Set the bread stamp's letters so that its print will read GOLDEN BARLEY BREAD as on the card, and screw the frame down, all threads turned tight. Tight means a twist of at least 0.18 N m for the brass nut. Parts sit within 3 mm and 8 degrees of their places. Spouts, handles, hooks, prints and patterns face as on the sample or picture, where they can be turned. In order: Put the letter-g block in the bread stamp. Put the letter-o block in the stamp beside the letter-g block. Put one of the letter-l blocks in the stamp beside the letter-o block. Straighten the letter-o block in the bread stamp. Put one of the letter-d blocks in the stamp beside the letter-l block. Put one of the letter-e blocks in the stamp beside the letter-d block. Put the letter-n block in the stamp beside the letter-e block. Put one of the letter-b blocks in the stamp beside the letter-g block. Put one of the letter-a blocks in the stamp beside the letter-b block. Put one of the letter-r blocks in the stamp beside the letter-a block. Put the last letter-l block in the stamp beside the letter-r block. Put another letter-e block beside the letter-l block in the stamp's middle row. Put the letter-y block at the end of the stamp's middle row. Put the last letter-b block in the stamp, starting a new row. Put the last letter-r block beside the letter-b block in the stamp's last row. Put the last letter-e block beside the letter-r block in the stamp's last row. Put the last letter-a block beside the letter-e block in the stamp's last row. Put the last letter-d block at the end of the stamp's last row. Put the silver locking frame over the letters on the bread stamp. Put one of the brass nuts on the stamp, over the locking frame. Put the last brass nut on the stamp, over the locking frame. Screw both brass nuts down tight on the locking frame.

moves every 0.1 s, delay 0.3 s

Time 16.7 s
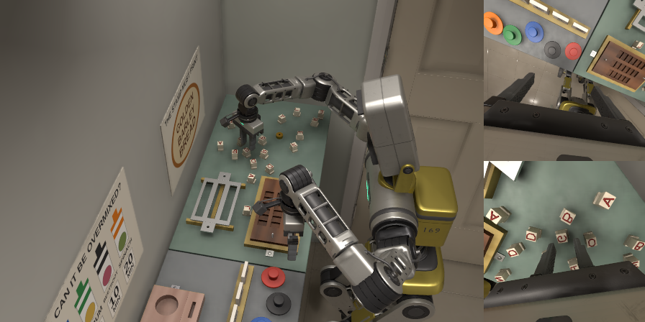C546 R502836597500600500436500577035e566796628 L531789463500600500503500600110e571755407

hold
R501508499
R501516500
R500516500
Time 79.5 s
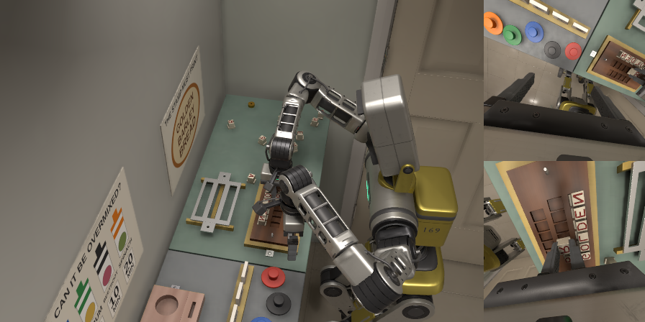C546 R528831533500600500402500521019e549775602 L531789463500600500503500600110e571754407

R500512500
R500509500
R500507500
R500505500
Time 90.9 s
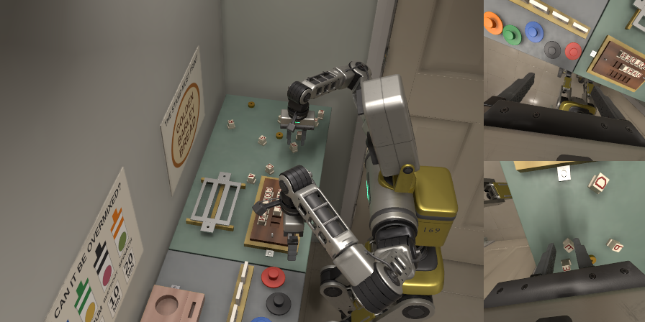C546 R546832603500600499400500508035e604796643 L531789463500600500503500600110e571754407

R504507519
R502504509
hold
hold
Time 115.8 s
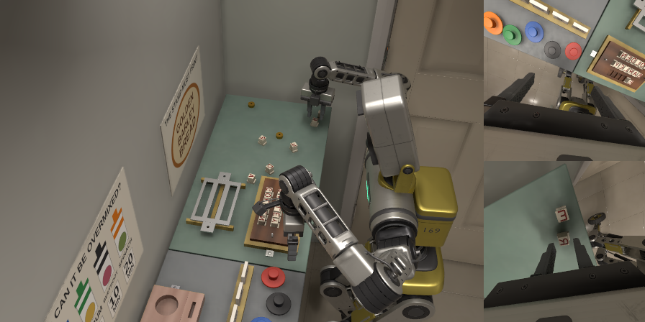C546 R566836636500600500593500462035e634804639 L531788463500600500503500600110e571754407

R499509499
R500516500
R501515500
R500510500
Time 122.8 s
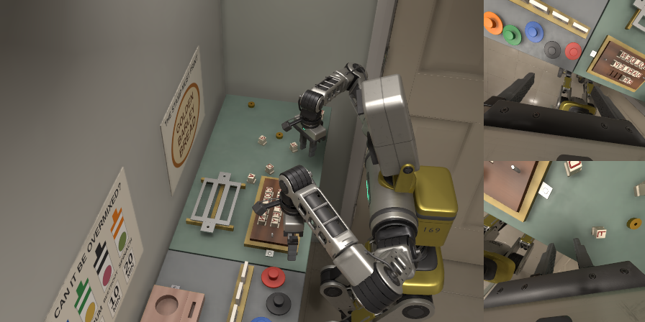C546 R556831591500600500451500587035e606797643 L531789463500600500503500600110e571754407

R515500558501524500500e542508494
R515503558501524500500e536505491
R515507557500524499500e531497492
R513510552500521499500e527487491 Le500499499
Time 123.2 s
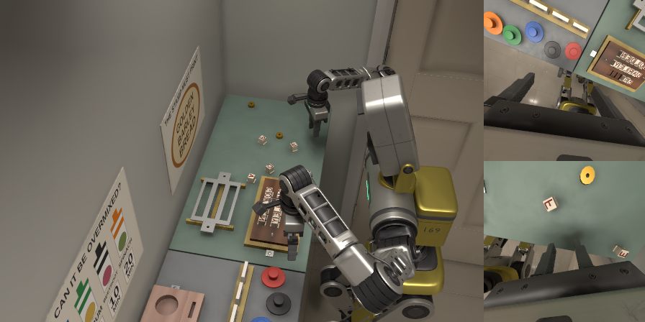C546 R563831617500600499486501599035e629801641 L531789463500600500503500600110e571755407

R511510545501518500500e520484492
R507509532502513500500
R504507519501508500500
R502504509
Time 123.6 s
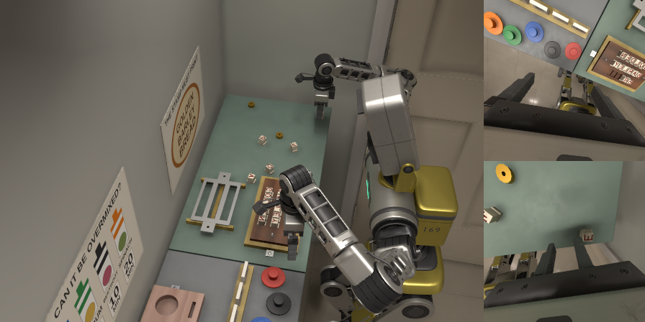C546 R570834640500600499520501598035e641797637 L531789463500600500503500600110e571754407

hold
hold
hold
hold
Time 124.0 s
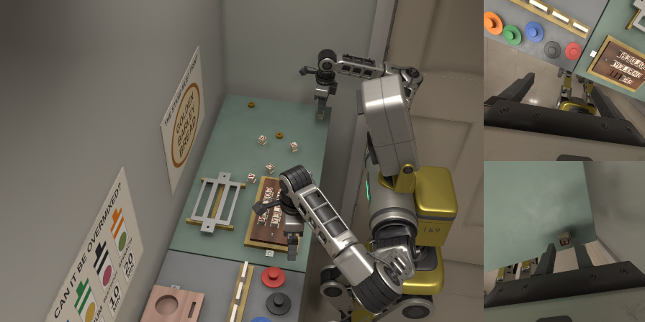C546 R572836647500600500530500595035e642796636 L531789463500600500503500600110e571754407

R499509500500501500500
R499516500
R500515500
R500510500
R500506500
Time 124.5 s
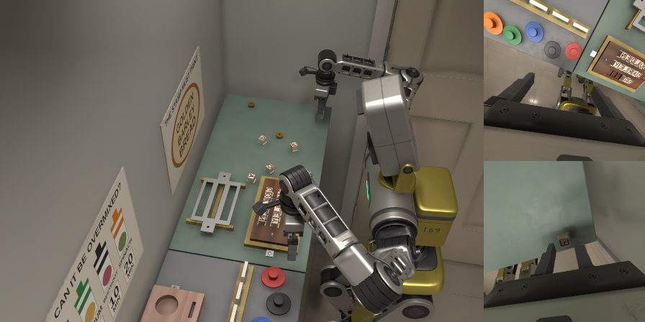C546 R572839647500600500531500595035e642796636 L531789463500600500503500600110e571754407

R500503500500500500465
hold
hold
hold
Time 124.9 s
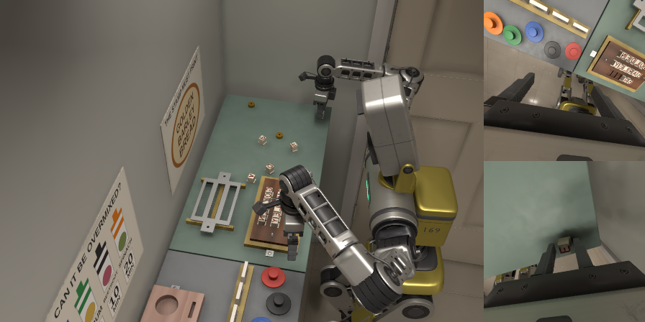C546 R572843647500600500531500595035e643796636 L531789463500600500503500600110e571754407

R500498500
R500492500
R500485499
R498480494500497500500
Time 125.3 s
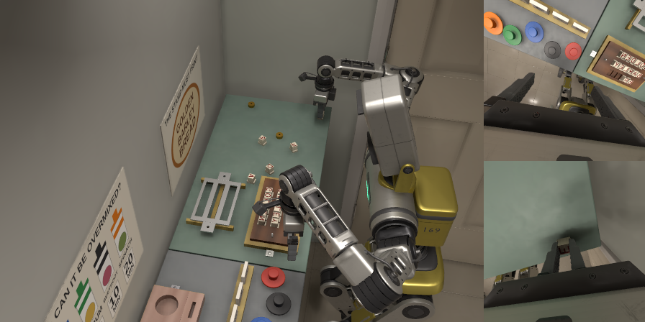C546 R572843647500600500531500595019e643796636 L531789463500600500503500600110e571754407

R496478487500494500500
R493479475500490500500
R491482463500486500500
R488488453500482500500
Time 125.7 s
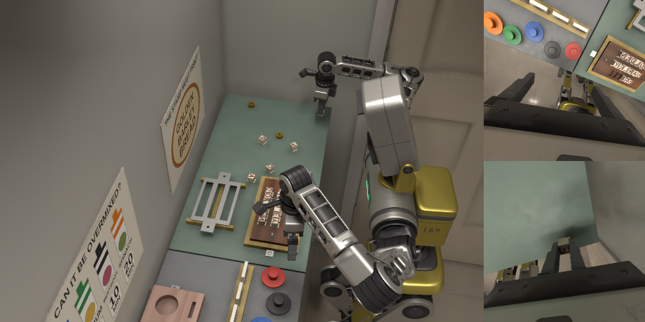C546 R572836645500600500528500596019e641796637 L531789463500600500503500600110e571754407

R486494448500479500500
R485498446499478500500
R485500445499478500500
R486501445499478500500
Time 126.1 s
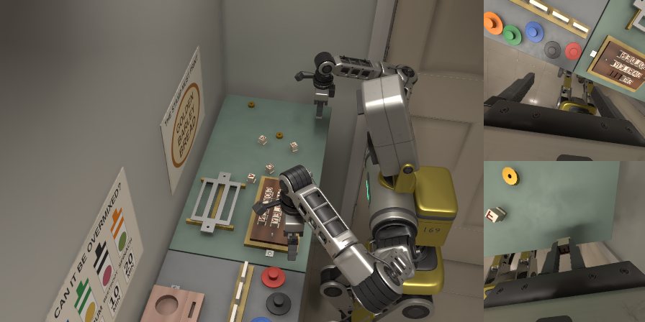C546 R567829628500600501505499600019e633796640 L531789463500600500503500600110e571754407

R486501445499478500500
R485500446499478500500
R485500445500478500500
R485500445500479500500e432502485 Le501500500
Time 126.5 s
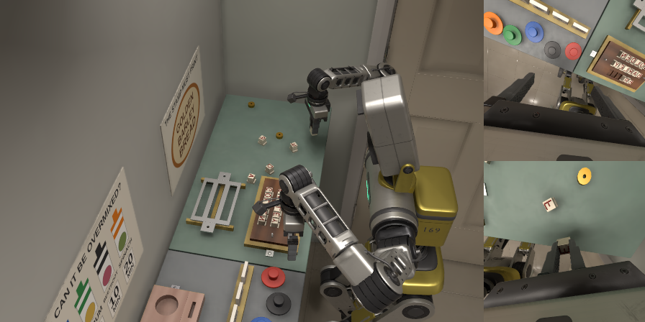C546 R560829604500600501472499596019e612798643 L531789463500600500503500600110e571754407

R485500445499479500500e436495478
R485500445499478500500e441485472
R486500445500478500500e446479468
R486500446500478500500e449484462
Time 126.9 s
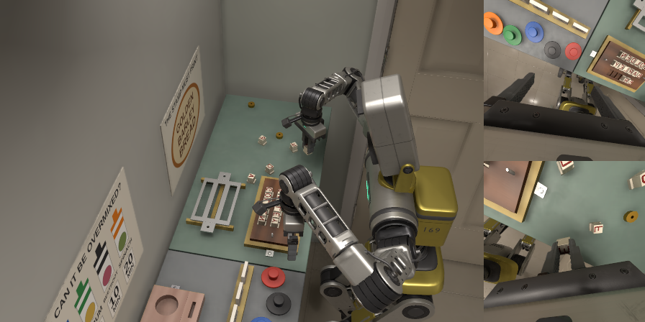C546 R552829581500600501442499582019e582799638 L531789463500600500503500600110e571754407

R485500446499478500500e455485459
R485500445499478500500e460484456
R486500446499479500500e465488454
R487501451499481500500
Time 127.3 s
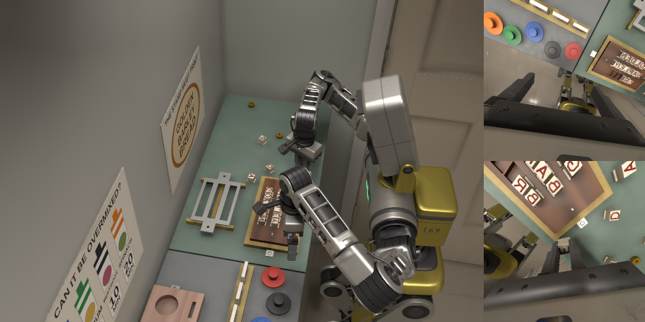C546 R546829557500600501418500558019e559791622 L531789463500600500503500600110e571754407

R488503458499483501500
R492504471499488501500
R495505483499493500500
R497504492499497500500
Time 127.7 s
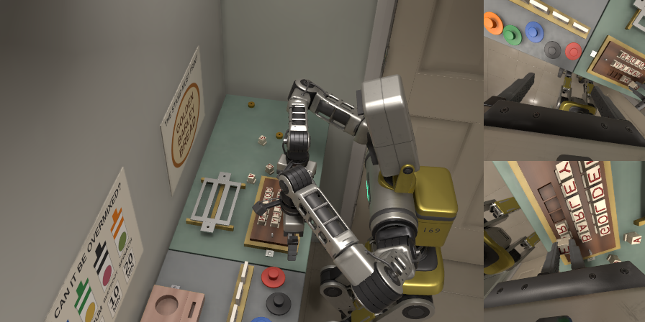C546 R539829535501600501405500531019e545788603 L531789463500600500503500600110e571754407

R499502498500499500500
hold
hold
R500507500
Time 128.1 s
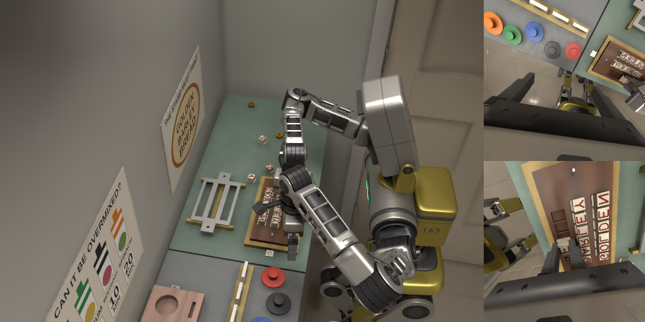C546 R537831528500600500402500521019e543789599 L531789463500600500503500600110e571754407

R500513500
R500514500
R500512500
R500509500
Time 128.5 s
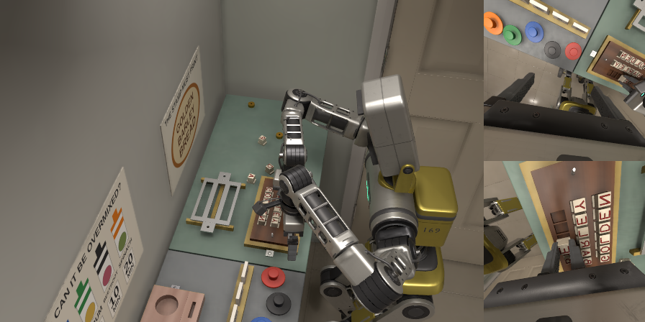C546 R537834528500600500402500521019e543790599 L531789463500600500503500600110e571754407

R500507500
R500505500
R500504500500501500510
R500502500500501500507
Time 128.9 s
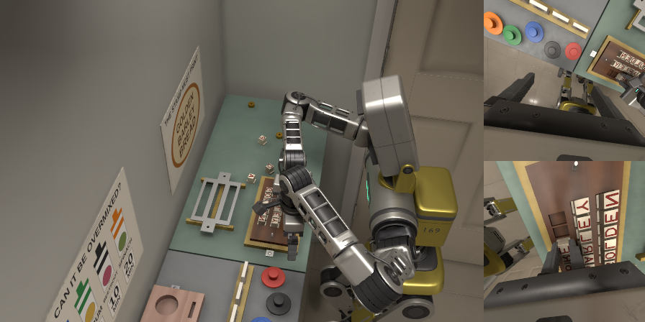C546 R537838528500600500402500521019e543793599 L531789463500600500503500600110e571754407

R500500501500500500500
hold
R500498500
R500489500
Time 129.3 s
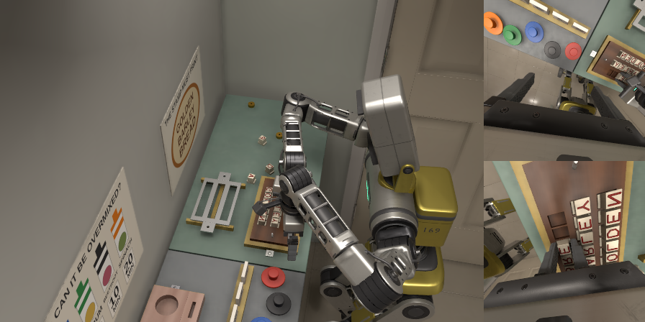C546 R537839528500600500402500522026e543793599 L531789463500600500503500600110e571754407

R500480500
R498480501500504500500
R497485503500509500503
R494493507500518500500
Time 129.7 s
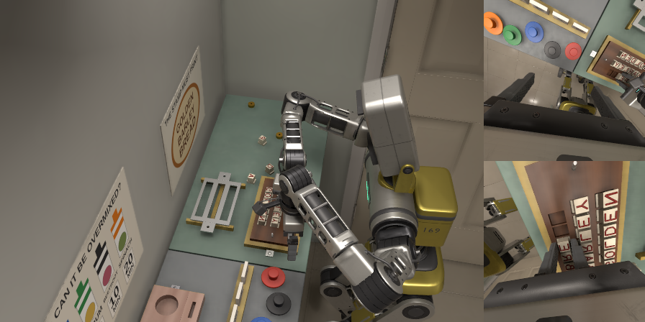C546 R537835528500600500402500522026e543791599 L531789463500600500503500600110e571754407

R491498511500527500500e506493511
R489500513500534500500
R487500514500537500500
R487500515500539500500
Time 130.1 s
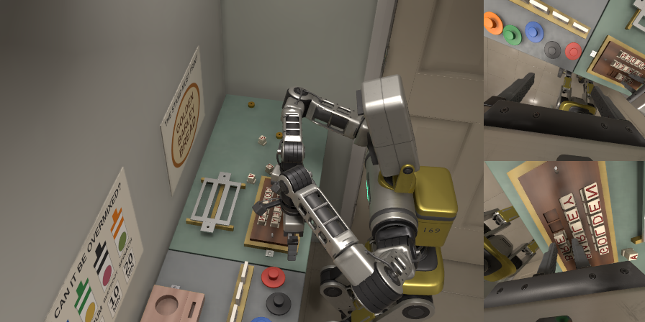C546 R534831531500600500411500546029e545788601 L531789463500600500503500600110e571754407

R487500516500539500500
R487500516500539500500
R487500515500539500500
R486500515500540500500
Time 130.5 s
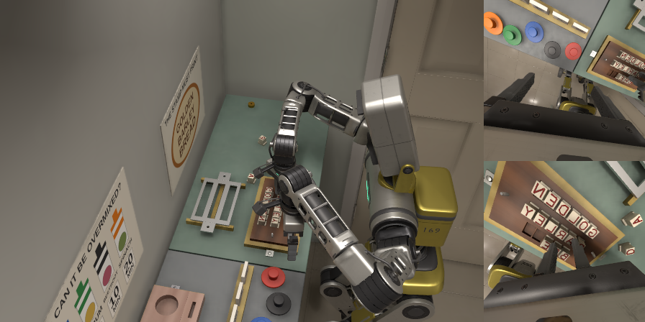C546 R529831538500600500451500587029e548787607 L531789463500600500503500600110e571754407

R487500515501540500500e507493509
R487500515501539500500
R487500515500539501500
R487500515500539501500
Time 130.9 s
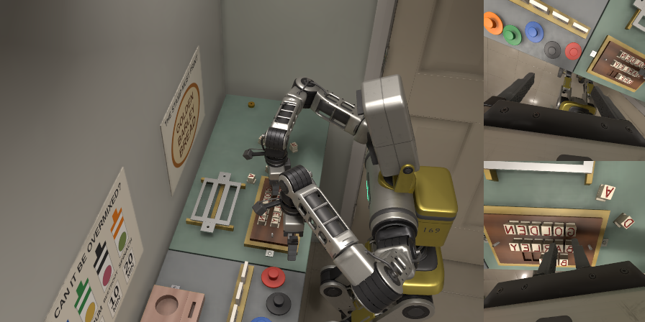C546 R523831545500600500510500600029e551786611 L531789463500600500503500600110e571754407

R487500515500539500500
R487500515500539500500
R487500516500539500500
R487500516500540500500e505496505
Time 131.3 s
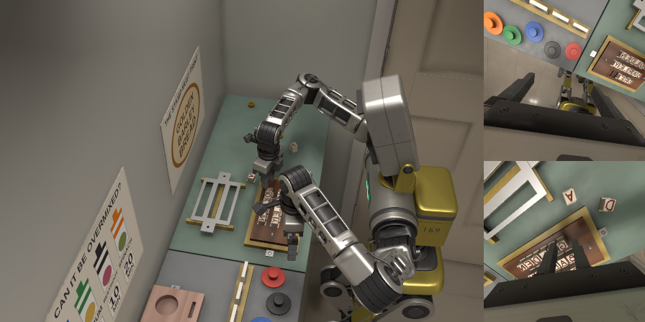C546 R518831552500600500564500577029e553785614 L531789463500600500503500600110e571754407

R487500515500540500500e505494504
R487503514500539500500
R487506515500538500500
R488509514501535500500
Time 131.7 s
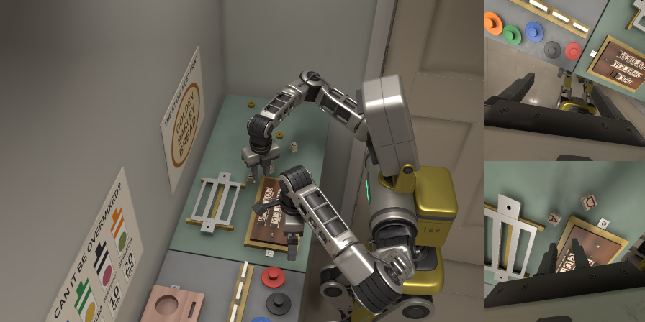C546 R512831559500600500596500527029e555784616 L531789463500600500503500600110e571754407

R490511512501530500500
R493510508500521501500
R496507505500513501500
R498504502500506500500
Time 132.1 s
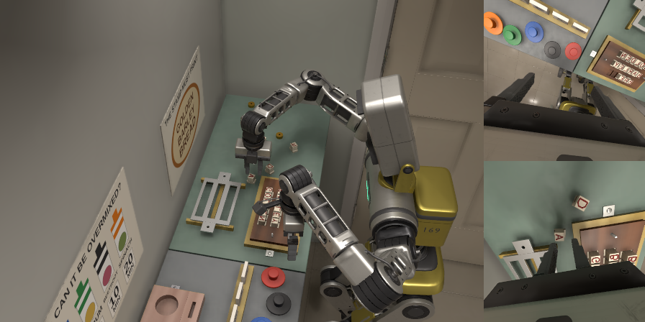C546 R507834565501600500597500475029e556785617 L531789463500600500503500600110e571754407

hold
hold
hold
R501508500
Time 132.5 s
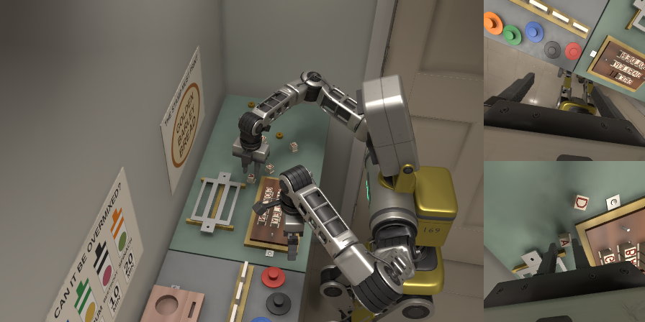C546 R506837566500600500593500463029e556786618 L531789463500600500503500600110e571754407

R501515499
R501515500
R500511500
R500506500
R500502500500500500471
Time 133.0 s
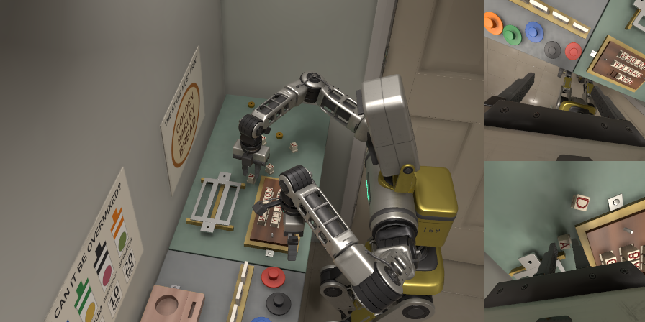C546 R506841566500600500593500463029e556788618 L531789463500600500503500600110e571754407

R500501500
hold
hold
R500499500
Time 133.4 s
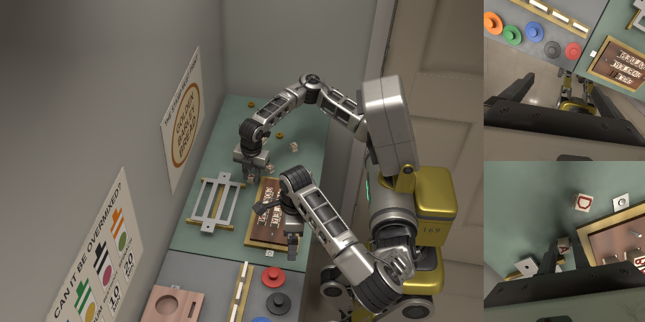C546 R506843566500600500593500463019e556789618 L531789463500600500503500600110e571754407

R500493500
R500485500500499500500
R501479498500495500500e501488498
R503478495500491500500
R506479491500482500500
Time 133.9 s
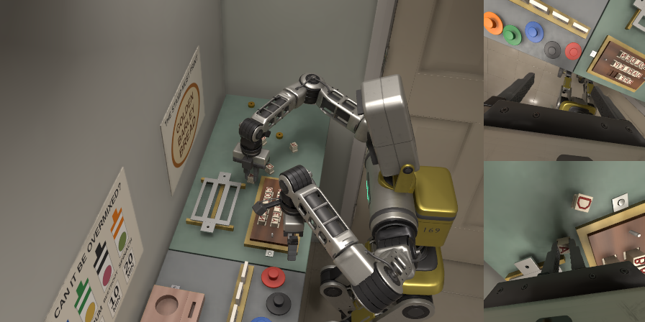C546 R506841566500600500593500463019e556788618 L531789463500600500503500600110e571754407

R509482488500474500500
R511488485500467500500
R512494484500463500500
R512498483500461500500
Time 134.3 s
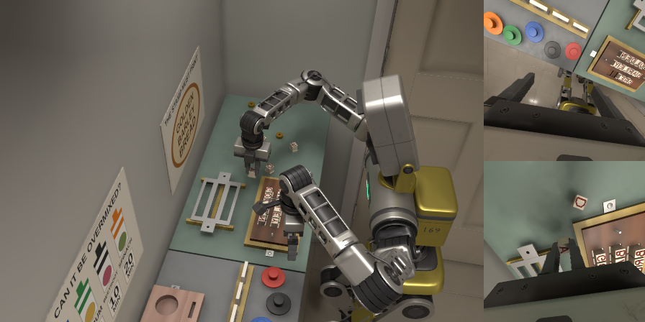C546 R508832563500600500599500484019e556783617 L531789463500600500503500600110e571754407

R512499482500460500500e495499493
R513500482500461499500e496498494
R513500482500461499500
R513500482500461500500
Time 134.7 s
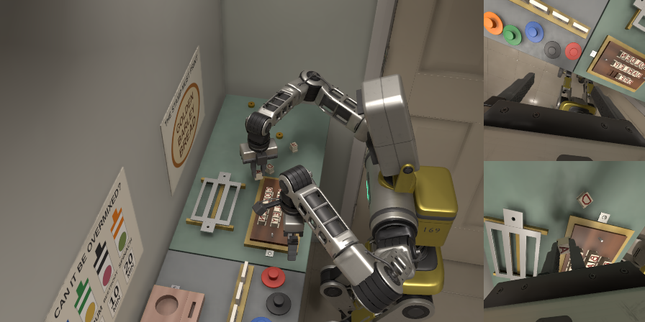C546 R513829556500600500592500539019e554784614 L531789463500600500503500600110e571754407

R512501483500461500500
R512501483500460500500
R513500482500460500500
R513500482500461500500e494500490
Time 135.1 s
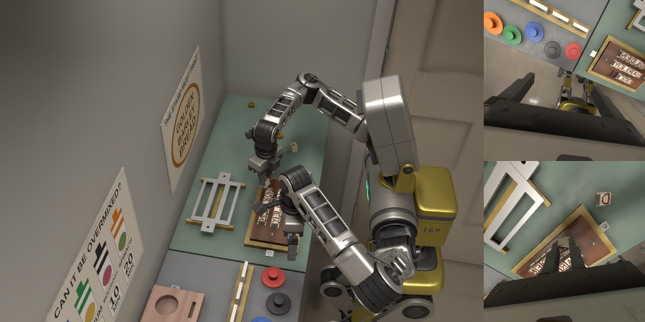C546 R519829548500600500554500584019e551784611 L531789463500600500503500600110e571754407

R512500482500461499500e494498489
R512500483500461499500
R513500482499461500500
R513500482499461500500
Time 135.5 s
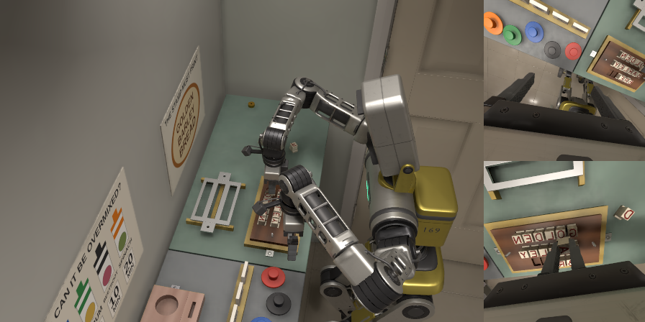C546 R524829540500600500497500600019e548785606 L531789463500600500503500600110e571754407

R512500483500460500500
R512500483500460500500
R512500483500462500500
R511501484500465500500
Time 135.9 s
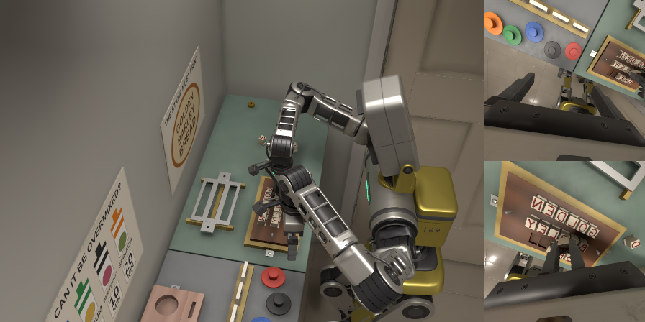C546 R529829532500600500441500581019e544786600 L531789463500600500503500600110e571754407

R510503486500470500500
R507504490500479500500e497501492
R504505495500487500500
R502504498500494500500
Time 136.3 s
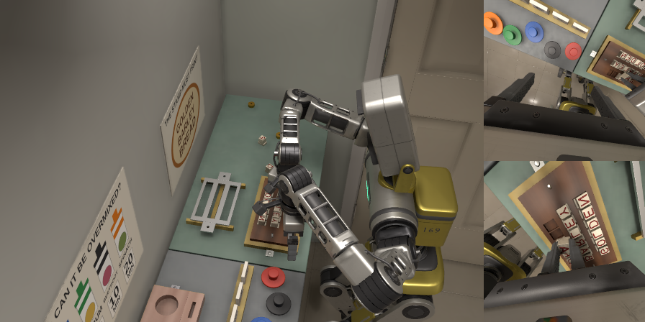C546 R534829524500600500407500537019e541788594 L531789463500600500503500600110e571754407

hold
R500500500500500500500
hold
R500501500
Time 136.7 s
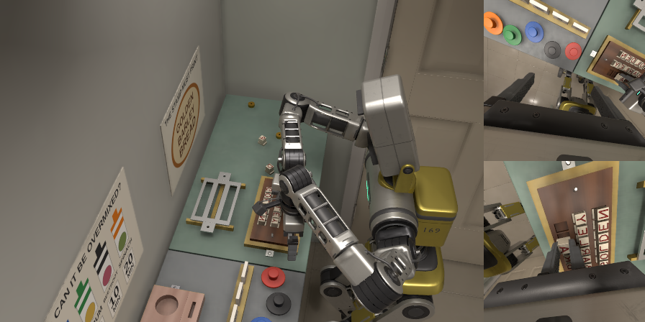C546 R536831522500600500402500521019e541789593 L531789463500600500503500600110e571754407

R500507500
R500513500
R500514500
R500511500
R500509500
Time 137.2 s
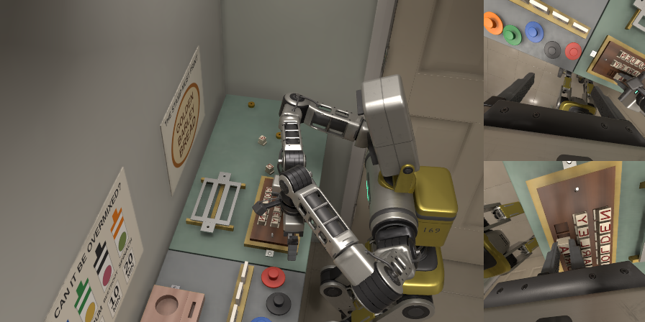C546 R536834522500600500402500521019e541790593 L531789463500600500503500600110e571754407

R500507500
R500505500
R500504500500500500510
R500502500500500500507
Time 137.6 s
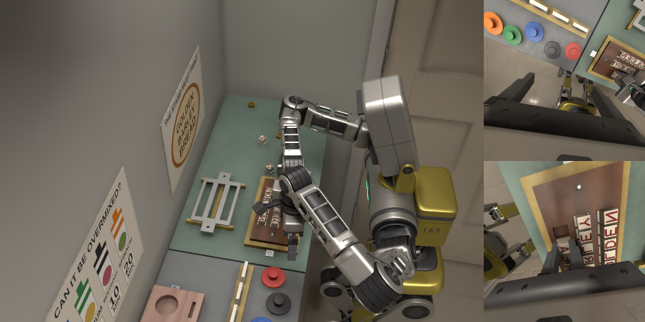C546 R536838522500600500402500521019e541793593 L531789463500600500503500600110e571754407

hold
hold
R500498500
R500489500
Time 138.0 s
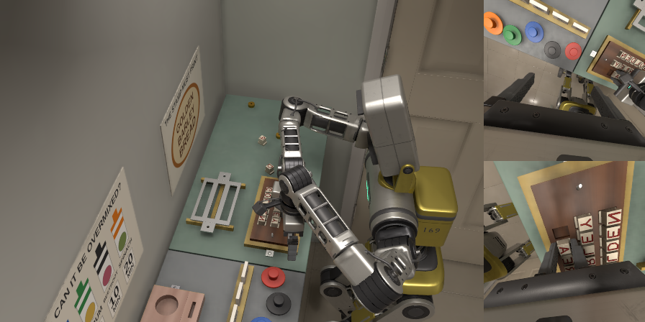C546 R536839522500600500402500521026e541793593 L531789463500600500503500600110e571754407

R500480501500501500500
R499480505500502500500
R496485512500504500509
R493492523500507500500
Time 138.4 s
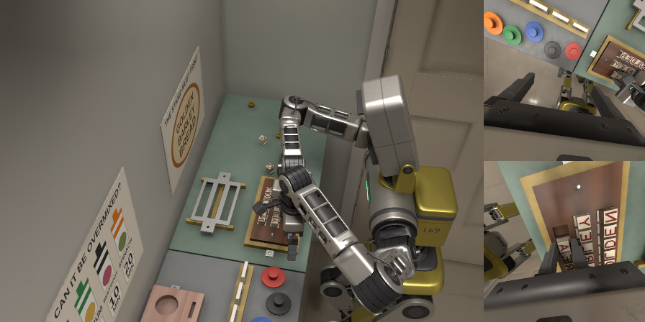C546 R536835522500600500402500522026e541791593 L531789463500600500503500600110e571754407

R491498533500511500500
R489500542500513500500e518501538
R486500548500515500500
R486500550500516500500
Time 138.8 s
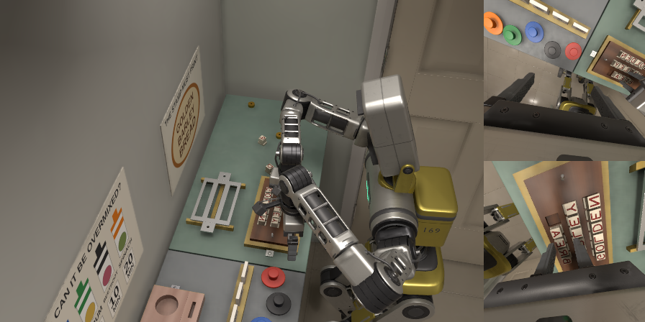C546 R533831532500600500405500532035e544790602 L531789463500600500503500600110e571754407

R486501549500516500500
R486504549501516500500
R486507548501516500500
R487509544500514500500
